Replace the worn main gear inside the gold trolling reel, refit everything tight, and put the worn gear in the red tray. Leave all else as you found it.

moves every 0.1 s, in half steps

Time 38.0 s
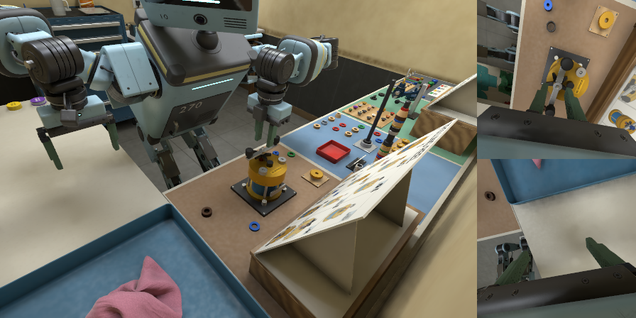C537 R421595367500600500425500434110e356534410 L525603403500600501569500428033e571555465

L498540492498512500500
L500530498
L500518500
hold
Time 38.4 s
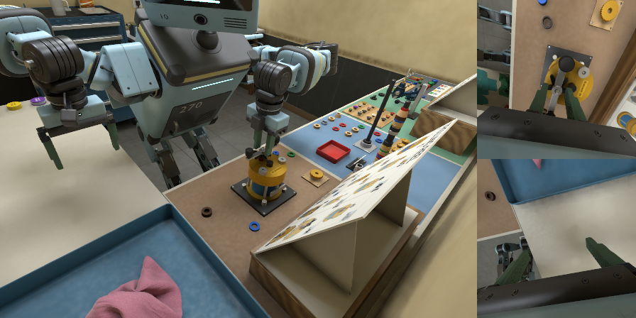C537 R421594367500600500425500434110e356534410 L525609403500600500567500426033e571558464

hold
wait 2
L502500498
hold
L500500498
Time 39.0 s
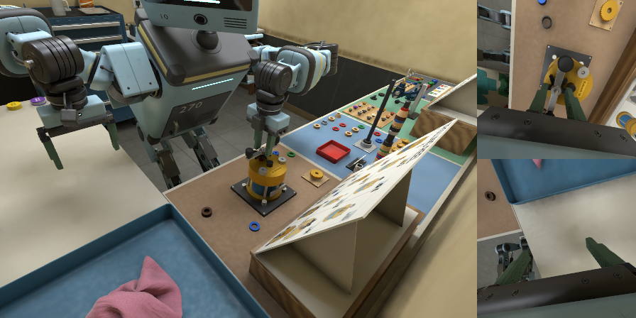C537 R421594367500600500425500434110e356534410 L525609403500600500567499426033e571558464

L500500500500500500477
hold
L500500500
hold
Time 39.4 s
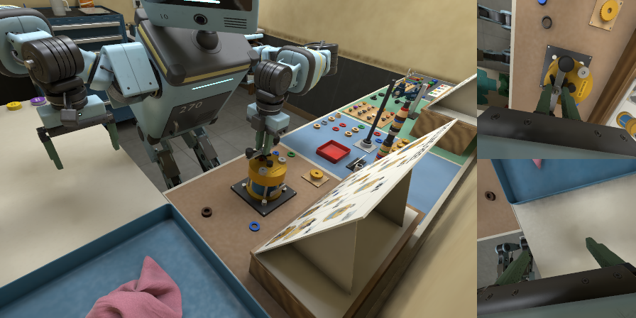C537 R421594367500600500425500434110e356534410 L525609403500600500567500426019e571558464

L500496498
L500480498
L500464500
L498458504500502500500
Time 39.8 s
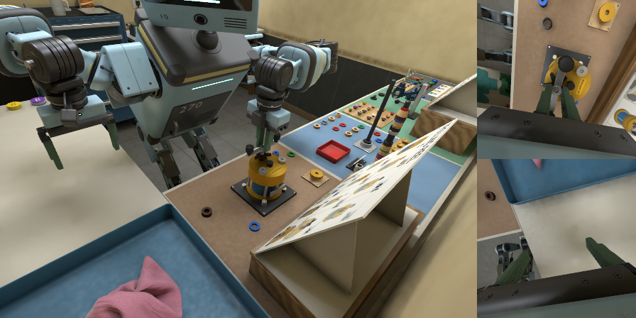C537 R421594367500600500425500434110e356534410 L525605403500600500567500426019e571557464

L493464514
L482492535500504500500e511488517
L473526557500506500500e521500521
L469554567500508500500
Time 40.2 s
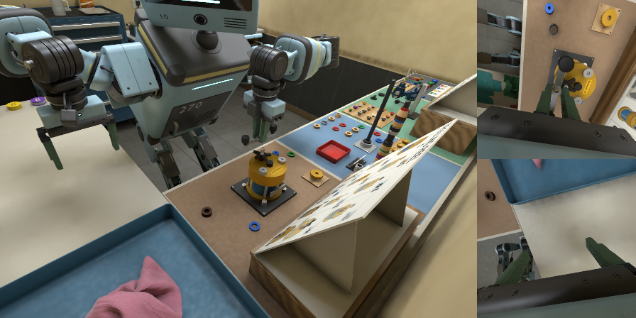C537 R421594367500600500425500434110e356534410 L521603410501600499565499424019e573554467

L467572568500510502500
L469584563502512502500
L473590555502512500500
L478596543500510500500
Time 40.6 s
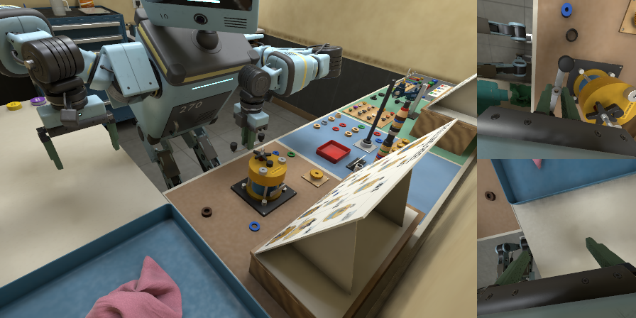C537 R421594367500600500425500434110e356534410 L515621424500600500558500418019e577563469

L482596531500510500500e502546492
L489586519500508500500e502540494
L496568510500506500500
L500546502
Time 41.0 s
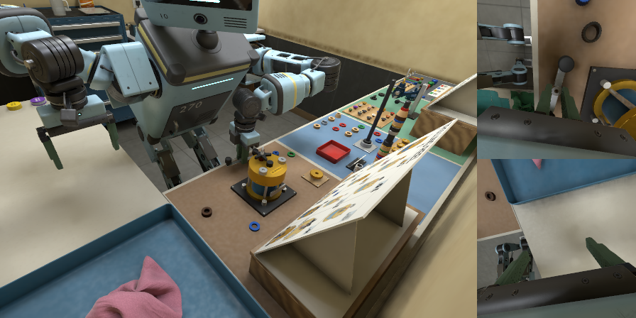C537 R421594367500600500425500434110e356534410 L512640429500600500553500415019e578572467

L500530500
L500514500
L500504500
hold
hold
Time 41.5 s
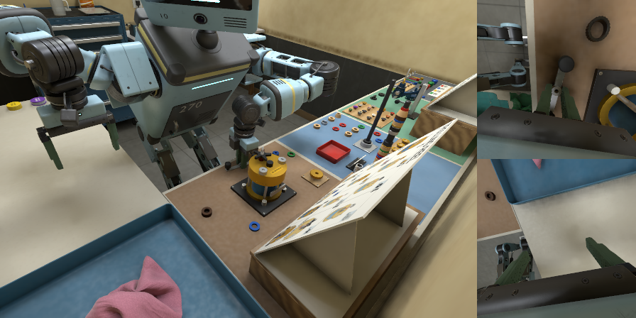C537 R421594367500600500425500434110e356534410 L512644429500600500552500415019e577575467

L500502500500500500512
hold
hold
hold
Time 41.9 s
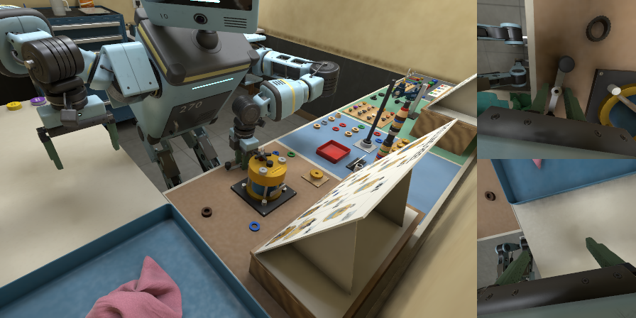C537 R421595367500600500425500434110e356534410 L512644429500600500552500415031e577575467

L500490500
L500470500500502500500
L502448498500522500509
L504430492500552500500
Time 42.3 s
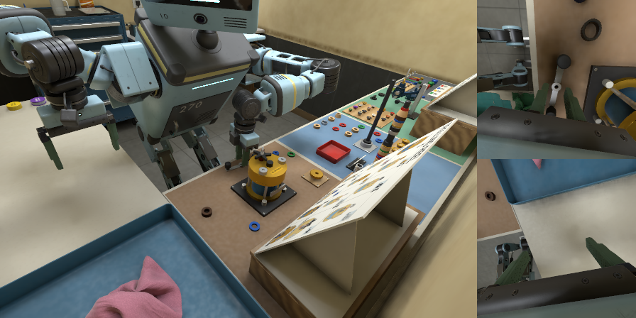C537 R421594367500600500425500434110e356534410 L512638429500600500546500411031e578571468

L509424484500576500519
L511426479500592500500
L513434473500598500510
L518442467500598500500
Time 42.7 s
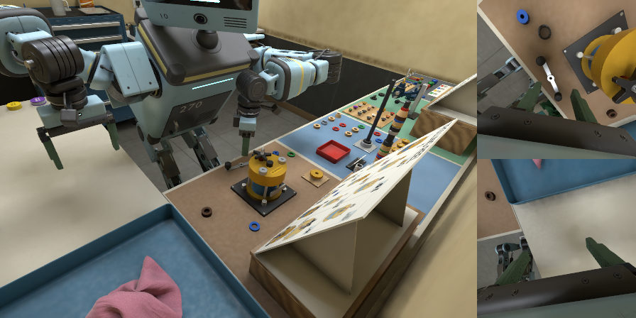C537 R421594367500600500425500434110e356534410 L515622424500600499483499401061e578565469

L520448463500598500511
L522456459500596500500
L524460453500594500500
L529464447500592500500
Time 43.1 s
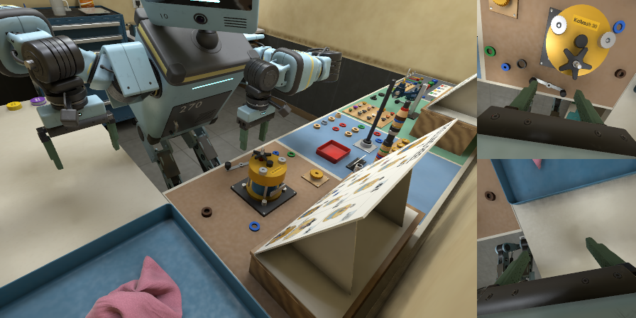C537 R421594367500600500425500434110e356534410 L519612416499600499427499432072e576564467

L533472442500588500500
L529490447500570498500
L520510461500546498500
L511522479498524500500
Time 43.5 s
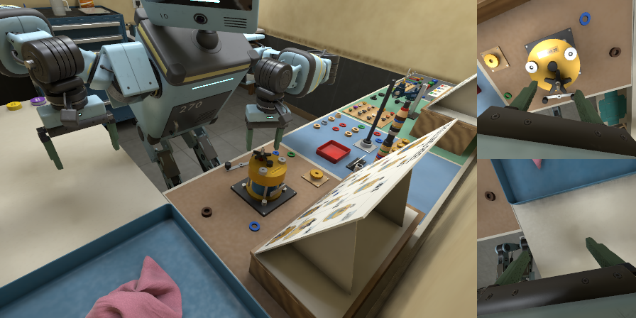C537 R421594367500600500425500434110e356534410 L525608405500600500401500483072e573566463

L504524494498508500500
L502518500
hold
hold
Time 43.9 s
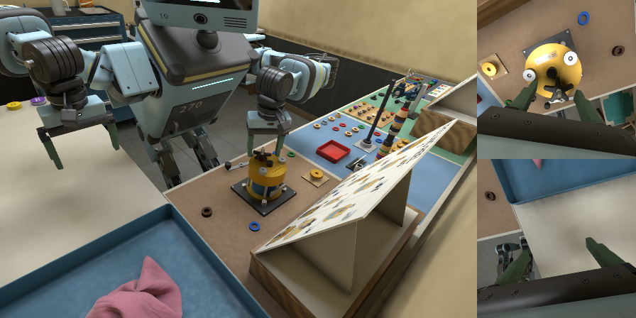C537 R421594367500600500425500434110e356534410 L526612403500600500401500490072e573568463

hold
L500500500500500500466
hold
hold
hold
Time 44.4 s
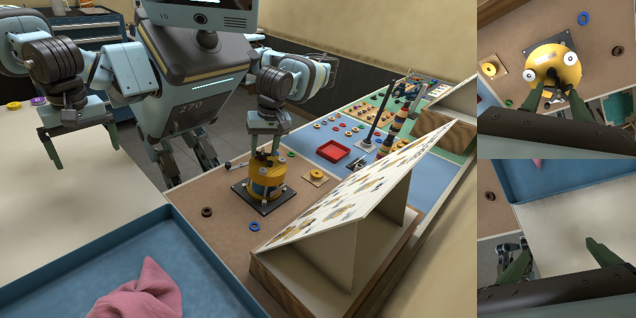C537 R421594367500600500425500434110e356534410 L526612403500600500401500490049e573568463

hold
hold
L500500502500484500500
L498500502500440500500
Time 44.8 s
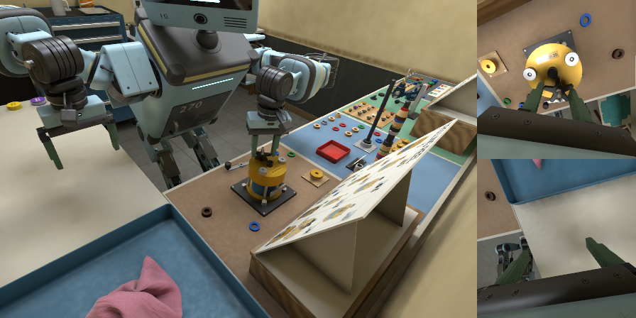C537 R421595367500600500425500434110e356534410 L526612403500600500402500479048e573568463

L498500504500404500500e500486502
L498500504500390500500
L496500504500388500500
L496500504500390500500
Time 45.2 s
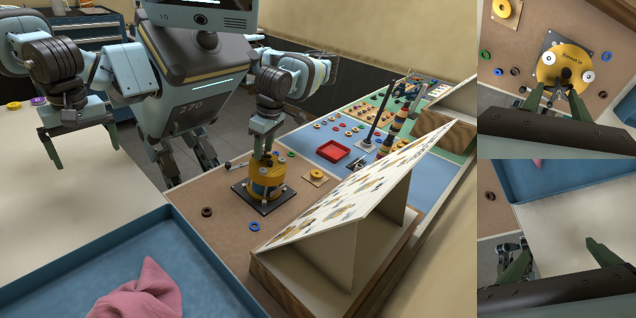C537 R421594367500600500425500434110e356534410 L526612404500600499449500414048e573565464

L496500502502390500500
L496500502502392500500e496486500
L496500502500390500500
L496500500500390500500
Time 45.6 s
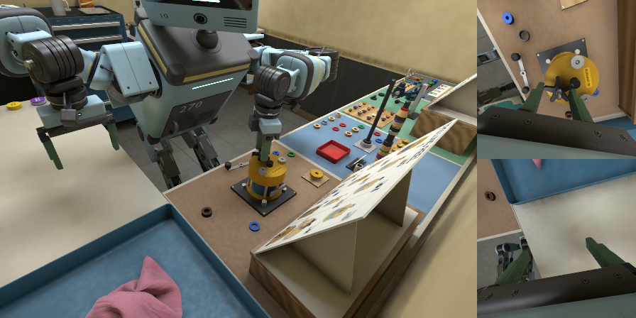C537 R421595367500600500425500434110e356534410 L525612404500600499529499404048e573563464

L496500500502390500500
L496500498500390500500e494482500
L496500498500390500500
L496500498502390500500
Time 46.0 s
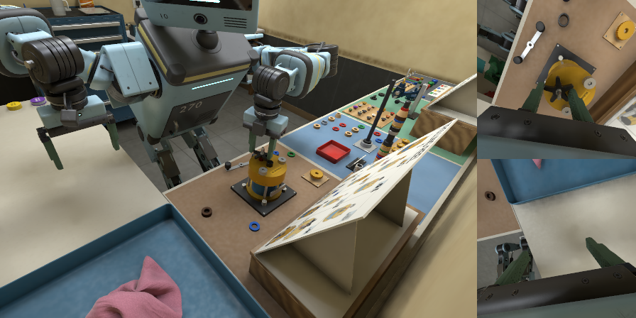C537 R421595367500600500425500434110e356534410 L524612403500600500591500458048e572559464

L498500498500390500500
L498500498500392500500e494480502
L498500498500392500500
L500500498500390500500
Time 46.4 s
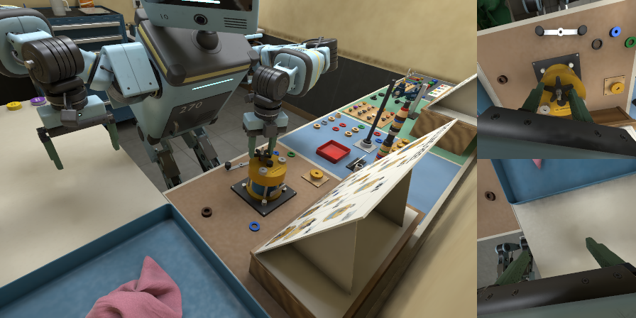C537 R421595367500600500425500434110e356534410 L524612402500600500592500539048e570556464

L500500498500390502500
L500500498500392500500
L502500498500392500500
L502500500500390502500e494478504
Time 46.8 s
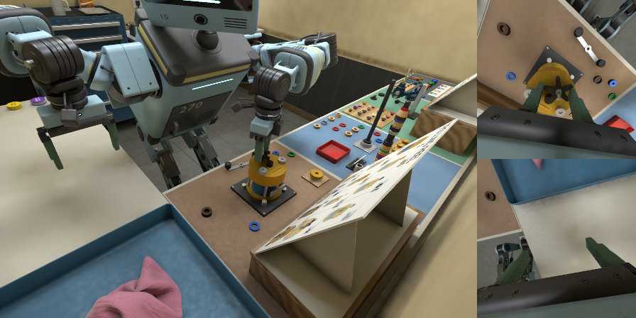C537 R421594367500600500425500434110e356534410 L525612402500600500533500595048e569552465

L502500500500390500500
L502500500500392500500
L502500502500408502500
L500500502500450500500
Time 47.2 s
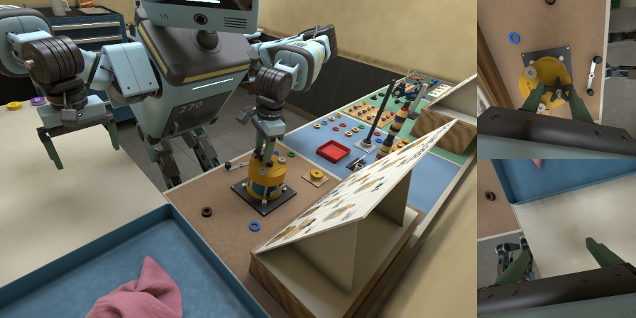C537 R421595367500600500425500434110e356534410 L526612402500600500462500593048e568547466

hold
hold
L498500500500500500524
hold
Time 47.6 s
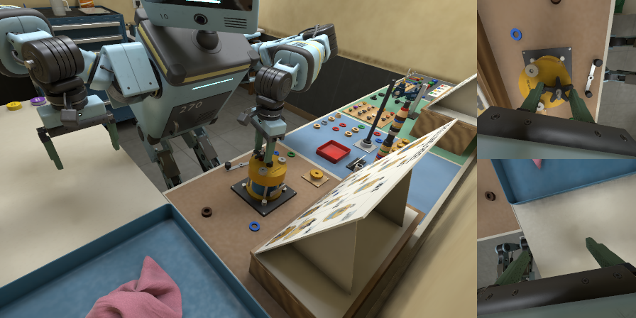C537 R421594367500600500425500434110e356534410 L525612402500600500460500592057e568547466

hold
hold
L500500500500504500500
L498500500500538500500
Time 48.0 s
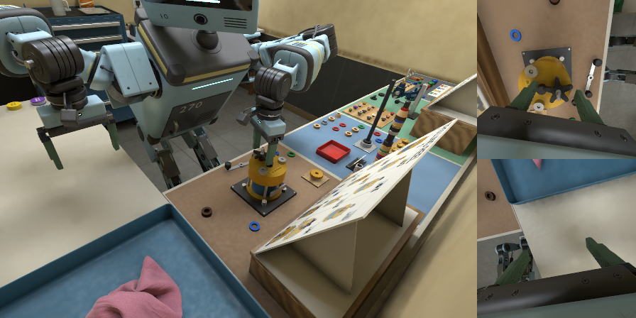C537 R421594367500600500425500434110e356534410 L525612402500600500465500594072e568547466

L498500500500582500500
L498498500500604500500e506518496
L496500500500610500500
L496500502500610500500
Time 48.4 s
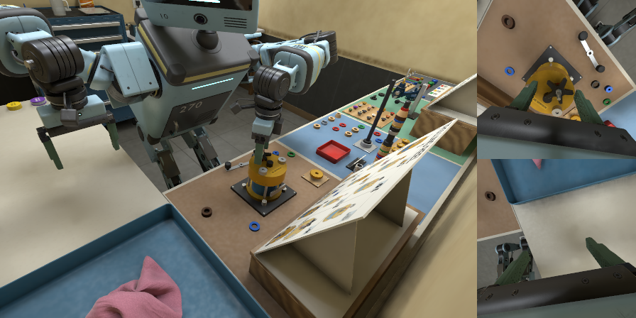C537 R421594367500600500425500434110e356534410 L524612402500600500541500591072e569551465

L496500502500608500500
L498500502500608500500
L498500504500608500500e506514500
L500500504500610502500
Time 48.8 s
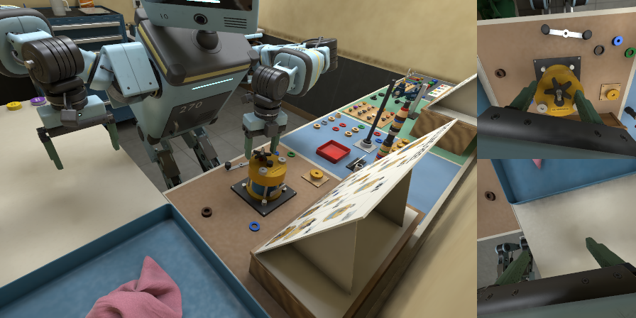C537 R421595367500600500425500434110e356534410 L524612403500600500595500531072e570555464

L500500504500610502500
L500502504500610500500
L500500504500610500500e504512500
L502500504500610500500
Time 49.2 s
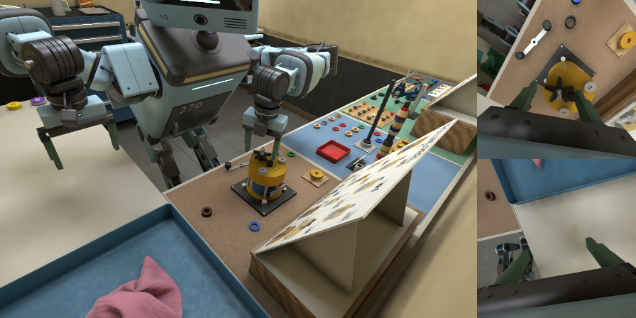C537 R421595367500600500425500434110e356534410 L524612404500600500587500450072e572559464

L502500504498608500500
L504500502500610500500
L504500502500610500500e504512500
L504500500500608500500
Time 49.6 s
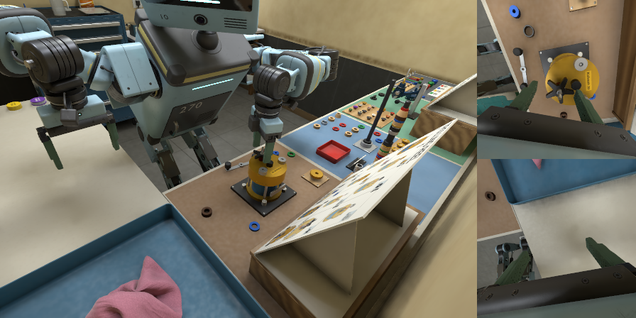C537 R421594367500600500425500434110e356534410 L525612404500600500531500405072e573562464

L504500500500610500500
L504500498500610500500
L504500498500610500500e502508500
L504500498500610500500
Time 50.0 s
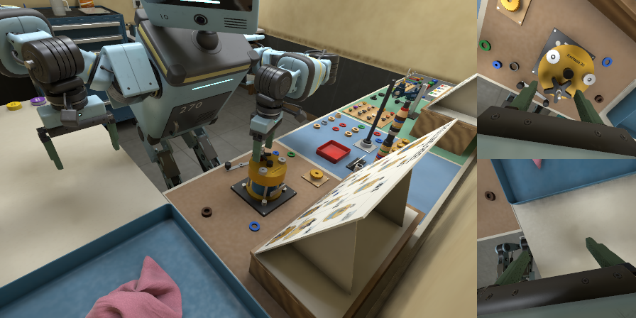C537 R421595367500600500425500434110e356534410 L526612404500600500441500419072e573565464

L504500498500608500500
L502500496500608500500
L500500496500608500500
L500500498500572500500e498500498
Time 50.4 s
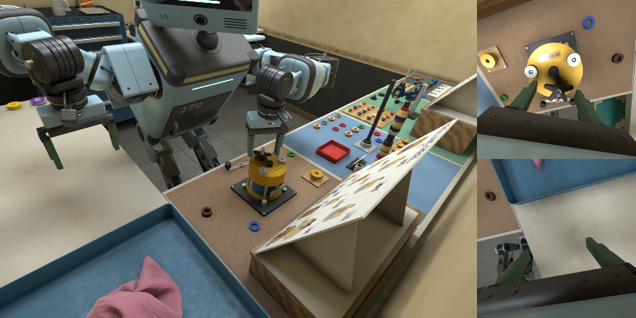C537 R421594367500600500425500434110e356534410 L526612403500600500401500485072e573568463

L500502500500528500500
L500500500
L500500500500500500466
hold
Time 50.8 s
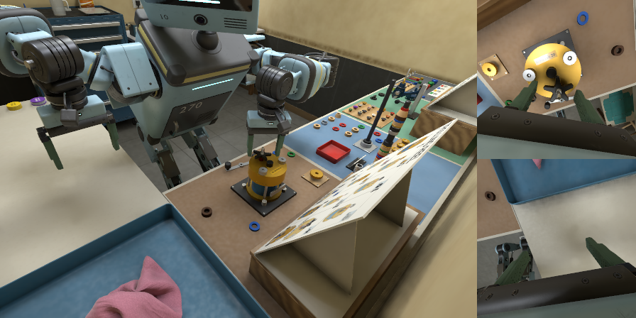C537 R421594367500600500425500434110e356534410 L526612403500600500400500491072e573567463

hold
hold
hold
hold
L500500500500498500500
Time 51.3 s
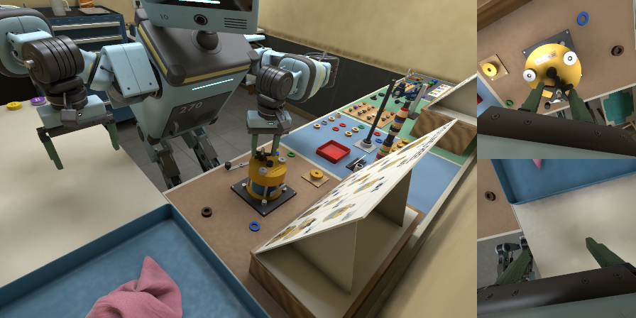C537 R421594367500600500425500434110e356534410 L526612403500600500400500490048e573567463

L500500502500462500500
L498500504500418500500
L498500504502396500500
L498500504502390500500
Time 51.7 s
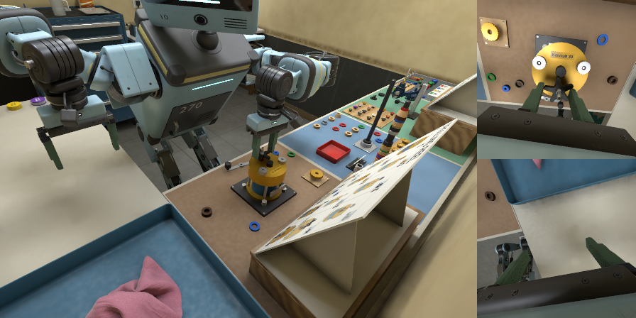C537 R421594367500600500425500434110e356534410 L526612404500600500424500435048e573566464

L496500504500390500500
L496500502500390500500e498484500
L496500502500390500500
L496500502500390500500
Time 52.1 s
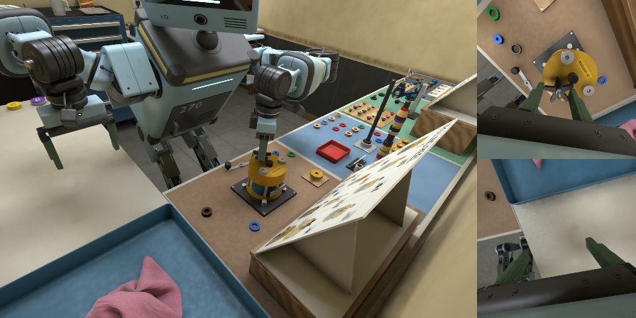C537 R421594367500600500425500434110e356534410 L525612404500600499497499400048e573564464

L496500500502390500500
L496500500502390500500
L496500500500390500500e494480500
L496500498500390500500
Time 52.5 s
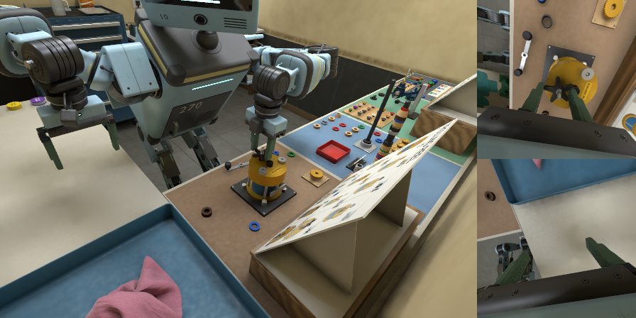C537 R421595367500600500425500434110e356534410 L524612404500600499573499431048e572561464

L496500498502390500500
L498500498500390500500
L498500498500390500500
L498500498502390500500
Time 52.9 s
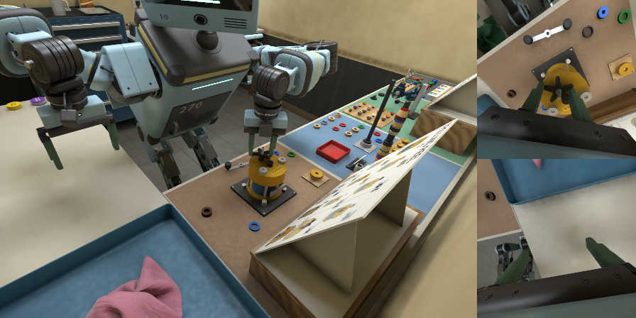C537 R421595367500600500425500434110e356534410 L524612403500600500600500508048e571558464

L500500498500390500500e494480502
L500500498500390500500
L500500498502390500500
L502500498500390500500
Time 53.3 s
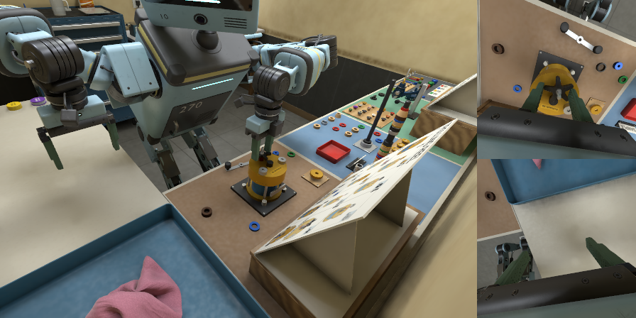C537 R421594367500600500425500434110e356534410 L525612402500600500560500580048e570554464

L502500500500392500500e494476506
L502500500500390502500
L502500500500390500500
L502500502500394500500
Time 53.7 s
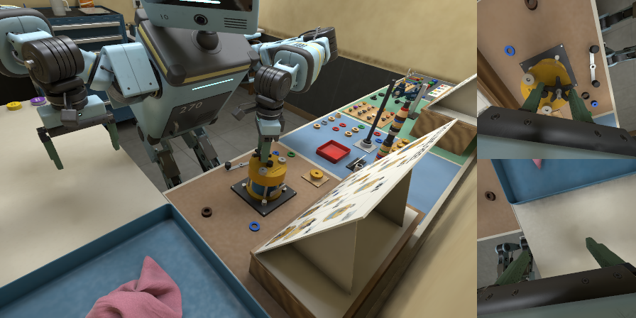C537 R421594367500600500425500434110e356534410 L525612402500600500482500598048e568549465

L500500502500428500500
L498500500500470500500
L498500500
hold
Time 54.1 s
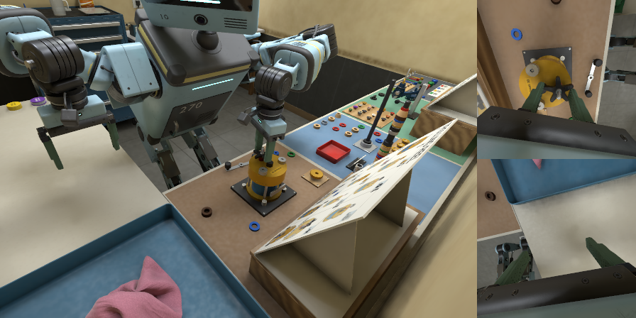C537 R421594367500600500425500434110e356534410 L526612402500600500460500591048e568547466

L498500500500502500524
hold
hold
hold
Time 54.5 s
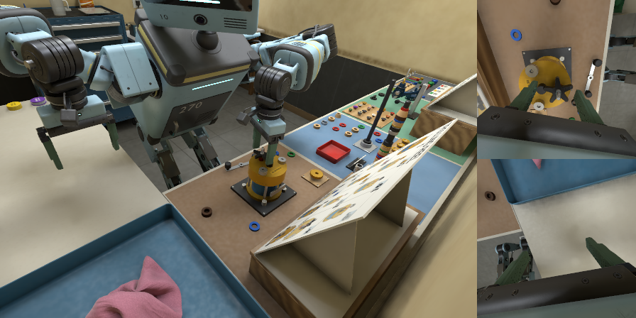C537 R421594367500600500425500434110e356534410 L525612402500600500460500592072e568547466

L500500500500504500500
L498500500500538500500
L498500500500582500500
L498500500500604502500
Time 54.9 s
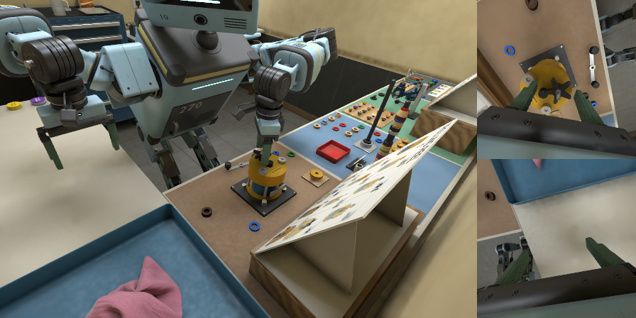C537 R421594367500600500425500434110e356534410 L525612402500600500490500600072e568549465

L496500500500608502500e506518496
L496500500500610500500
L496500502500608500500
L498500504500610500500
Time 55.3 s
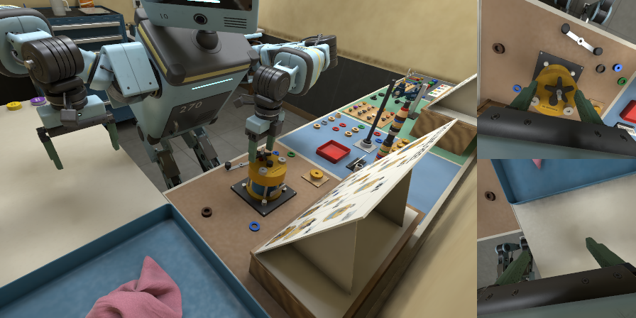C537 R421595367500600500425500434110e356534410 L524612402500600500574500567072e570554464

L498500504498610500500
L500500504498608500500
L500500504500608500500e504510500
L500500504500610500500
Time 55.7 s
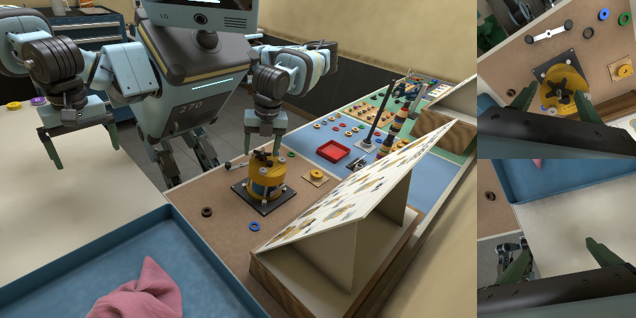C537 R421594367500600500425500434110e356534410 L524612403500600500599500490072e571557464

L500500504500610500500
L502500504500608500500
L504500502500608500500
L504502502500610500500
